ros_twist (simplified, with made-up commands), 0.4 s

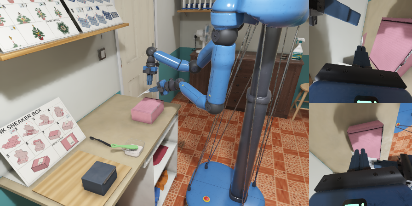R 602 -69 217, 3 20 -98, -100 2 -3, 6. L 553 7 202, 94 -3 -34, -34 1 -94, 0. Base. Camera -41 1250 807, 37 -81 -46, -91 -40 -3

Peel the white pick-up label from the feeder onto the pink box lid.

right_twist: {linear: {x: -0.001, y: -0.001, z: 0.001}, angular: {x: 0.00, y: 0.00, z: 0.00}}
right_gripper: {position: 0.008}
left_twist: {linear: {x: -0.001, y: -0.001, z: 0.001}, angular: {x: 0.00, y: 0.00, z: 0.00}}
left_gripper: {position: 0.000}
cmd_vel: {linear: {x: -0.039, y: -0.041}, angular: {z: 0.013}}
